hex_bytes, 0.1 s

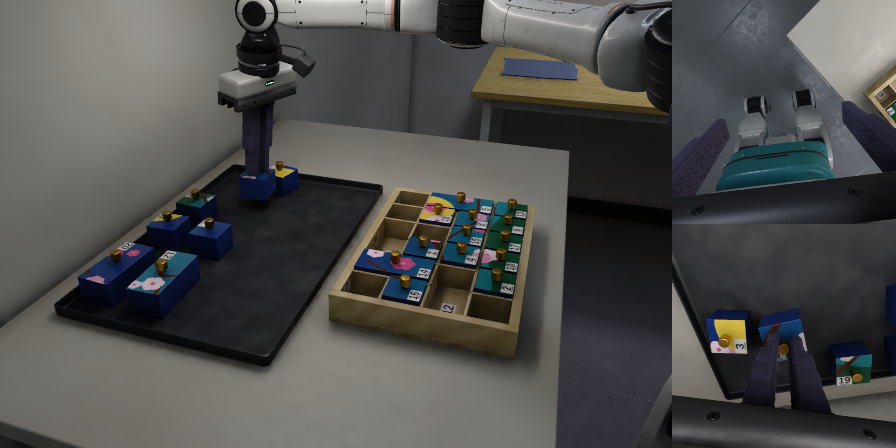R -137 401 951, -9 99 8, -64 0 -77, 12. L 264 122 316, 0 100 0, -57 0 82, 128. Base. Camera 484, 0 48 88, 100 1 0

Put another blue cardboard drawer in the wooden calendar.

8277D97228157FE8BBFF0800800800800800800000800800800
